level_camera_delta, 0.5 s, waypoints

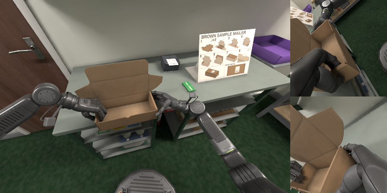R 33 462 357, -95 17 -26, -27 0 96, 96, tips 16 -26 116, 21 119 116, 4 117 119, -12 116 117, -28 110 98. L -223 464 267, 3 100 1, -97 4 -25, 4, tips 15 -35 123, 23 -53 123, 5 -54 122, -10 -43 56, -22 -42 52. Base. Head 3 45. Camera 1357, 0 75 66, 100 0 0

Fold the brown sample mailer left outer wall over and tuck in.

R499501500500501500500t495511504i500483507m501489503r501484505 L497497499511500459496t503471487i498509496m500508497r500500499l500500500
